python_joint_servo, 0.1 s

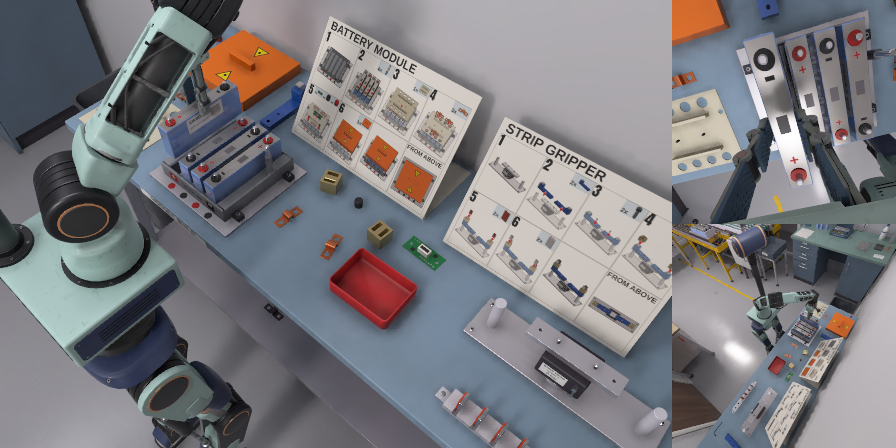R joints -159 -44 -110 114 -51 60 73, 406 226 1035, 1 -1 -100, 0 -100 1, 33. Torso joints 449. Base. Camera -124 -682 1914, 44 41 -80, 68 -74 0
arm.servo_j([-2.773, -0.774, -1.916, 1.983, -0.883, 1.047, 1.280])
arm.gripper.move(0.033)
torso.move(0.449)
base.move(0.000, 0.000, 0.000)

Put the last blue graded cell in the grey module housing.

arm.servo_j([-2.788, -0.793, -1.949, 2.004, -0.920, 1.008, 1.303])
arm.gripper.move(0.021)
